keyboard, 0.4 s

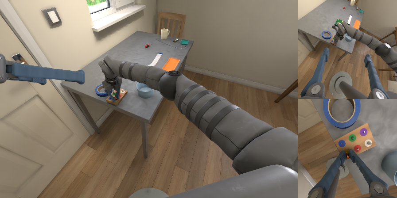R -212 582 541, -10 99 10, 67 0 74, 11. L -234 205 261, 32 66 67, 95 -22 -24, 124. Camera 625, 0 74 67, 100 0 0

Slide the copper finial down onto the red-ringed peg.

R> d2 f6 s1 x2
